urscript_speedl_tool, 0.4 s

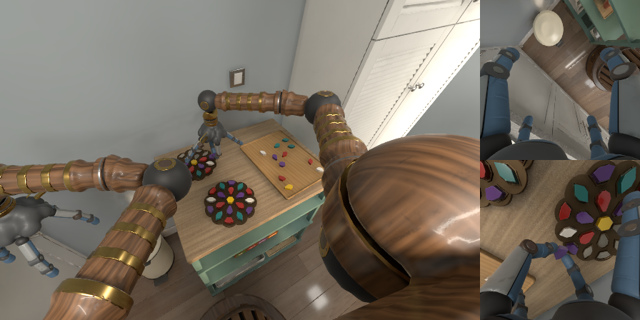R -123 647 666, 0 100 -1, -44 1 90, 18, tips 0 -19 179, 139 0 163, 0 19 179, -142 0 161. L -581 590 225, 0 100 0, 85 0 53, 195, tips 0 110 179, 110 0 179, 0 -110 179, -110 0 179. Base. Head -32 46. Camera 710, 0 72 69, 100 0 0

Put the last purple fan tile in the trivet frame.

speedl(in_tool([0.179, 0.142, 0.001, 0.01, -0.01, -0.62]), a=5) # right
rq_move(251) # right
set_thumb([0.000, 0.000, 0.000]) # right
set_index([0.000, 0.000, 0.000]) # right
set_middle([0.000, 0.000, 0.000]) # right
set_ring([0.000, 0.000, 0.000]) # right
speedl(in_tool([0.000, 0.000, 0.000, 0.00, 0.00, 0.00]), a=5) # left
rq_move(0) # left
set_thumb([0.000, 0.000, 0.000]) # left
set_index([0.000, 0.000, 0.000]) # left
set_middle([0.000, 0.000, 0.000]) # left
set_ring([0.000, 0.000, 0.000]) # left
set_base([0.000, 0.000, 0.000])
set_head([0.00, 0.00])
